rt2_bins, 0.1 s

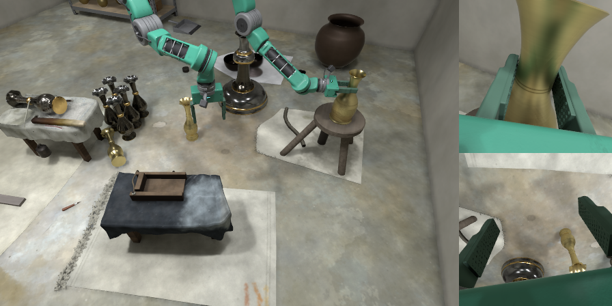R 474 39 504, 0 0 -100, 0 -100 0, 104. L 374 724 486, 30 95 1, 95 -30 0, 41. Base. Camera 1266 -13 1168, -66 11 -74, 18 98 -1

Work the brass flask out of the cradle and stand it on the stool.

0 128 128 128 128 128 128 0 128 128 128 128 128 128 84 128 128 128
